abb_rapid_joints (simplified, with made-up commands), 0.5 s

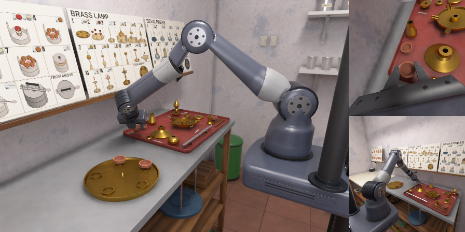R joints -21 63 63 -53 61 -66, 663 63 50, 33 -63 -70, -89 -46 -1, 41. Torso joints 479. Base. Camera 1 829 427, 49 -81 -31, -85 -52 0
MoveAbsJ [-20.9,62.7,62.9,-53.5,61.4,-66.2], v10, fine, tool0;
g_MoveTo 40.7;
Set_torso [479.5];
Set_base [0.0,0.0,0.0];

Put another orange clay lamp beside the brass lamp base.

MoveAbsJ [-31.5,52.2,74.9,-57.1,54.6,-69.6], v300, fine, tool0;
g_MoveTo 36.7;
